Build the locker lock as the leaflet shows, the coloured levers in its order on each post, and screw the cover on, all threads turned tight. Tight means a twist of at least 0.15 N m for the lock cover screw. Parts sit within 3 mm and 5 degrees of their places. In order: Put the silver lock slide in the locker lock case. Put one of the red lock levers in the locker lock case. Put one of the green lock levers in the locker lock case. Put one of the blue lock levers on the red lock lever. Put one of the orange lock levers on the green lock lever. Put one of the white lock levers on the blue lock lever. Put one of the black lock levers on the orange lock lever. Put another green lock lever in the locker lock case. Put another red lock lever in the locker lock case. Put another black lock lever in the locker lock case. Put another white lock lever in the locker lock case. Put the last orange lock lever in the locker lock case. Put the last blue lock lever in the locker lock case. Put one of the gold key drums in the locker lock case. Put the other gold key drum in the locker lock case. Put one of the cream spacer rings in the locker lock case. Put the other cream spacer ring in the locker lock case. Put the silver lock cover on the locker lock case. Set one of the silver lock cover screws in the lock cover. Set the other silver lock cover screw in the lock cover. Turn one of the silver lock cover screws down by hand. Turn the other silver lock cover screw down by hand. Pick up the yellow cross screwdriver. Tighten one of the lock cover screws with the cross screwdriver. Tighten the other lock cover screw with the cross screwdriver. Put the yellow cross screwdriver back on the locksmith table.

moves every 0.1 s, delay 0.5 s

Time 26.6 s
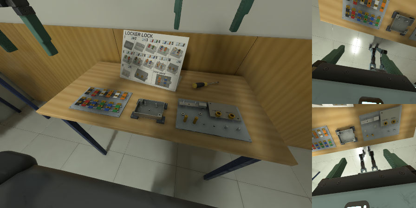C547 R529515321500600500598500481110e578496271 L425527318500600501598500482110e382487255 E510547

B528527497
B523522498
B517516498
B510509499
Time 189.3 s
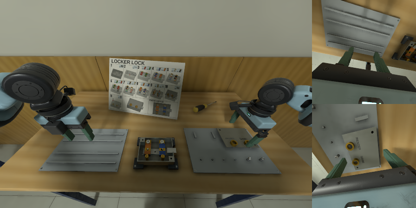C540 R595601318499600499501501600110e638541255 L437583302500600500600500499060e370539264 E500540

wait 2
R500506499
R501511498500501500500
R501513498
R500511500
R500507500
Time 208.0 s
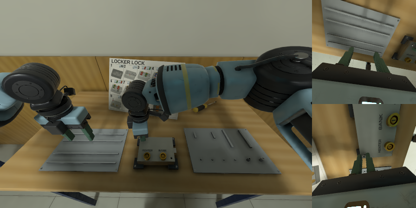C540 R489598313500600500511500401015e562524296 L437584302500600500600500499060e370539264 E500540

R552499492500463499500e550505486
R552500492499463500500e550506482
R553501492499463499500e550506478
R552500492500463499500e546506475
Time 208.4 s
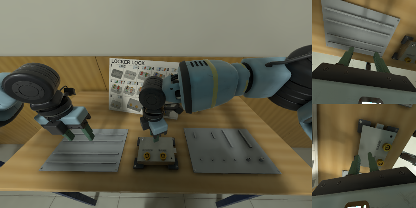C540 R506595310500600501551501414023e582523294 L437584302500600500600500499060e370539264 E500540

R552500492500462500500e547507470
R552500492500463500500
R553501492500463499500
R552501492500462499500
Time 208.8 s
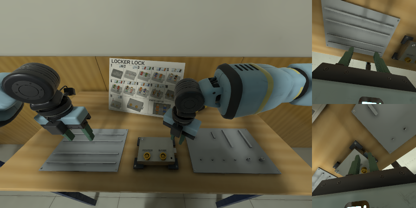C540 R529595306499600501589501454023e604525286 L437583302500600500600500499060e370539264 E500540

R552500492499462499500
R552500491499463499500
R552500492500463499500e528512455
R552500492500462499500e524511454
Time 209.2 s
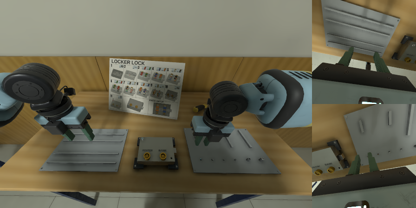C540 R549595303499600501600501502023e620528275 L437584302500600500600500499060e370539264 E500540

R552500492500462499500e519513456
R550500492500463499500e515514458
R544502493500467499500
R534505495500473499500
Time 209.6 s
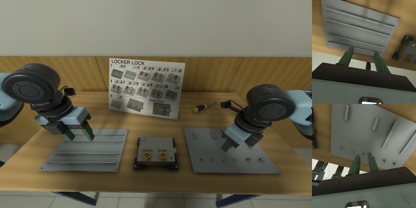C540 R572595299499600500583501555023e636535257 L437584302500600500600500499060e370539264 E500540

R523509497500482500500
R513513499500492500500
R506515500500497499500
R502513500
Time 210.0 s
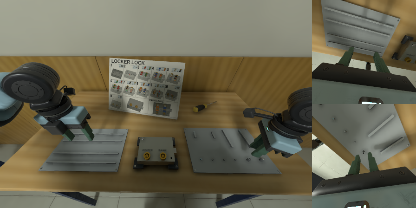C540 R594595295499600500540500591023e645540237 L437583302500600500600500499060e370539264 E500540

R500508500500500500500
hold
hold
hold
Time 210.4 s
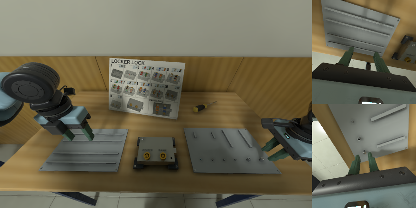C540 R605599293499600500514500599023e647544228 L437583302500600500600500499060e370539264 E500540

hold
hold
hold
R500504500
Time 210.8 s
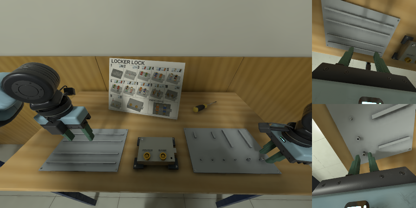C540 R606603293500600500513500599023e647544228 L437583302500600500600500499060e370539264 E500540

R501508500
R501509500
R500507500
R500504500
R500502500500500499483
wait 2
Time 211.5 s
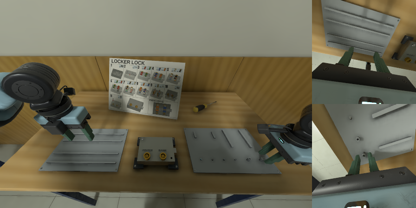C540 R606605293500600500513500599023e647545228 L437583302500600500600500499060e370539264 E500540

hold
R500498499
R500490499
R500480500
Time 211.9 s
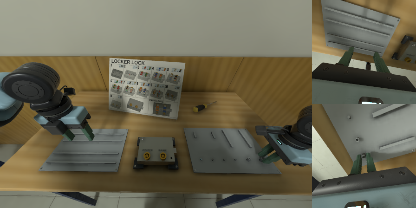C540 R606607293500600500513500599009e647545229 L437583302500600500600500499060e370539264 E500540

R497474501
R493474500500498500500
R487481500500489500500
R482490500500479500500
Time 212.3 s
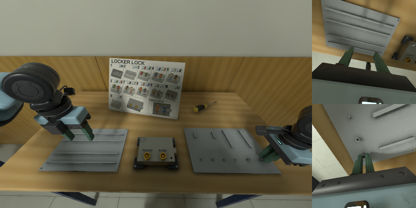C540 R606606293500600500513500599009e647545228 L437583302500600500600500499060e370539264 E500540

R473497500499471500500e495491518
R464500500499466500500e493489525
R459500500500462500500e491488529
R457500499500459500500e488487532
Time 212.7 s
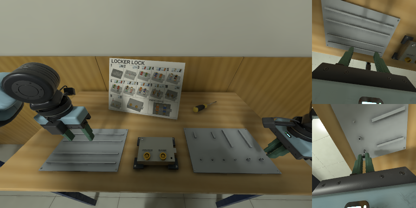C540 R604595293500600500509500600009e647543229 L437583302500600500600500499060e370539264 E500540

R455500499500458501500
R455501500500459501500
R456501500500459500500
R456500500500459500500
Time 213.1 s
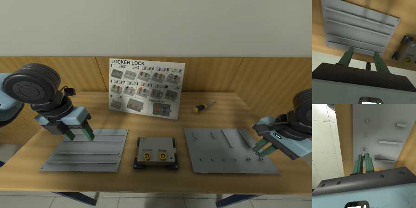C540 R588594293501600500457500590009e644539240 L437584302500600500600500499060e370539264 E500540

R456500499499459501500e473491537
R456501499499459501500e470491536
R456501500500459500500e466493536
R455501500500458500500e466495534
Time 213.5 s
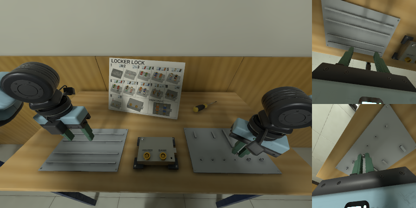C540 R571593293500600500416500554009e638534252 L437583302500600500600500499060e370539264 E500540

R456500500500459501500e464496530
R456500499500459501500e462498528
R458500499500460501500e461501525
R459500500500462501500e462502522
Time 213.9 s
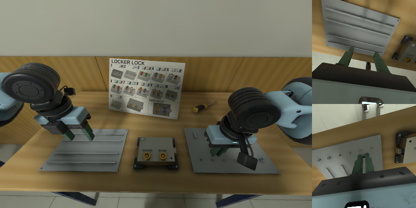C540 R549594293501600500401501486009e622530273 L437584302500600500600500499060e370539264 E500540

R467501500500469501500e469503516
R476502500500476500500e477501511
R484505499500484500500
R489507500500490501500
